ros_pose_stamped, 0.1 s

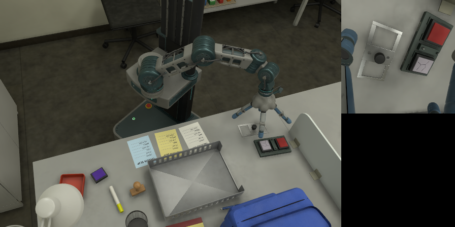R -32 604 101, 13 24 -96, 87 45 23, 160, tips 0 -94 158, 122 0 140, 0 93 158, -121 0 140. Base. Camera 874 776 1240, -47 -36 -81, -65 76 3
pose: {position: {x: -0.0321, y: 0.6039, z: 0.1005}, orientation: {x: -0.508, y: -0.850, z: -0.137, w: 0.006}}
gripper: {position: 0.1604}
thumb: {thumb_x: 0.0000, thumb_y: -0.0935, thumb_z: 0.1576}
index: {index_x: 0.1217, index_y: 0.0000, index_z: 0.1403}
middle: {middle_x: 0.0000, middle_y: 0.0925, middle_z: 0.1584}
ring: {ring_x: -0.1215, ring_y: 0.0000, ring_z: 0.1402}
base: {forward: 0.0000, left: 0.0000, turn_left: 0.000}

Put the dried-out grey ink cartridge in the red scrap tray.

thumb: {thumb_x: 0.0000, thumb_y: -0.0875, thumb_z: 0.1576}
index: {index_x: 0.1242, index_y: 0.0000, index_z: 0.1379}
middle: {middle_x: 0.0000, middle_y: 0.0875, middle_z: 0.1574}
ring: {ring_x: -0.1239, ring_y: 0.0000, ring_z: 0.1379}
base: {forward: 0.0001, left: 0.0000, turn_left: -0.001}
